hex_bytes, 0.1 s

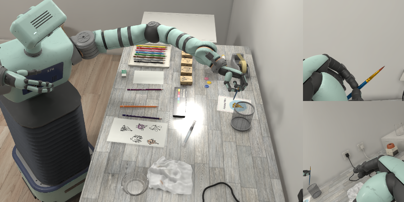R -340 647 825, 76 35 54, 59 -2 -81, 81, tips 13 -10 103, 18 89 104, 3 90 105. L 315 776 909, 5 47 -88, -100 8 -1, 0, tips 15 -30 90, 16 -44 91, 5 -37 56. Camera 1004, 0 67 74, 100 0 0

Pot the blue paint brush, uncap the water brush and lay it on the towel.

8008048038008008000008008008008008008008008008007DB71F7B285088B789FE3800800800800800800800800800
